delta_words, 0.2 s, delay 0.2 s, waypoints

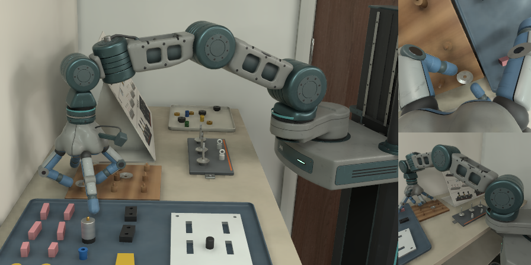R -232 489 1036, 0 100 0, -93 0 -36, 42, tips 0 -31 128, 124 0 138, 0 30 127, -124 0 138. Base. Camera 504, 1 32 95, 100 -4 0

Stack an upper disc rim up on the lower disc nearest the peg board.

R up 1 tipaway 1 close 14t500509499i500500500m500492500r500500500 B500500500
